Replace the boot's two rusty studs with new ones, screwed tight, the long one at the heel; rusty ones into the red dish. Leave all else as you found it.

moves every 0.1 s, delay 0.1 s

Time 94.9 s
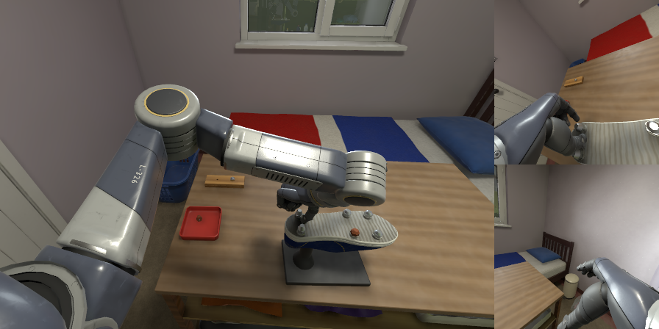C539 R640564247515579560587461530096t515488623i521606624m504606625r487607622l472604602e602610195 L530608342500600500566500425014t515474624i515433625m506456574r490460566l479461559e474539330 E522539

hold
hold
Lt500494500i500505500
hold
Li500505500
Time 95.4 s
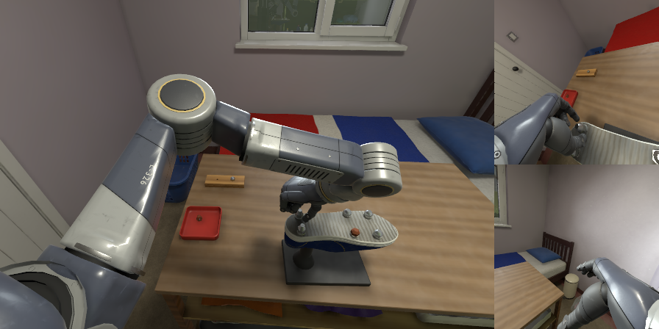C539 R640563247515579560587461530096t515488623i521606624m504606625r487607622l472604602e603610195 L530608341500600500573500432010t515471625i515435625m506456574r490460566l479461559e475538329 E522539

Lt500495500i500505500
Lt501500500i501505500
Li501505500
Lt501495499i501504499
Lt501489497i501507497m500500498r500500498l500500498
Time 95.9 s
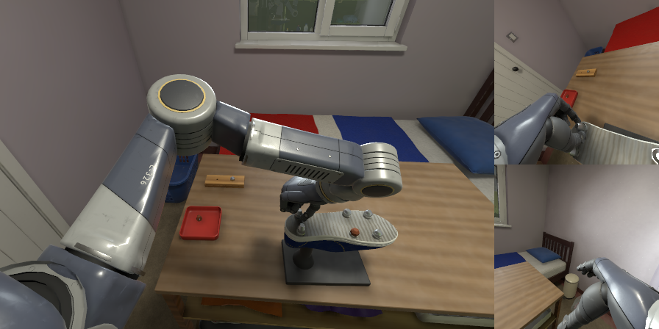C539 R640563247515579560587461530096t515488623i521606624m504606625r487607622l472604602e603610195 L530608342500600500573500432006t515469625i516440626m506456574r490460566l479461559e475538329 E522539

Lt501484495i501511495m500500497r500500497
Li502511496m500500497l501500497
Li502512496m500500497r500500497
Lm500500497r500500497l501499497
Lm500500497
